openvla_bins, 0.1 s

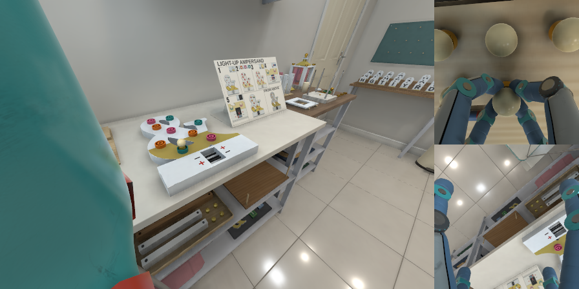R 186 -121 62, 0 83 56, -62 -44 65, 126, tips 0 -73 123, 72 0 123, 0 72 123, -72 0 123. L -558 -17 510, -1 82 57, 22 -56 80, 13, tips 0 13 121, 13 0 121, 0 -14 121, -14 0 121. Base. Head 52 34. Camera 319, 0 -82 -57

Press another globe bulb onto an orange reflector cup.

128 128 128 128 128 128 255 128 128 128 128 128 128 128 128 128 128 128 128 133 119 121 128 128 128 0 128 128 128 129 128 129 128 128 128 128 128 128 128 128 128 128 128
